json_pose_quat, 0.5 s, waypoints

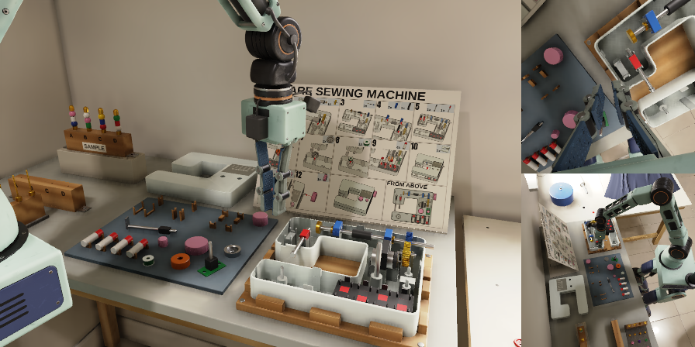R 470 -137 115, -1 1 -100, -9 -100 -1, 16. Base. Camera -104 -544 449, 74 56 -37, 60 -80 -2
{"arm": {"position": [0.470, -0.137, 0.115], "rotation": [0.003, -0.999, 0.047, 0.003], "gripper": 0.016}, "base": [0.000, 0.000, 0.000]}

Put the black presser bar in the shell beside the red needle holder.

{"arm": {"position": [0.437, -0.027, 0.103], "rotation": [0.006, -0.936, 0.353, 0.001], "gripper": 0.024}}
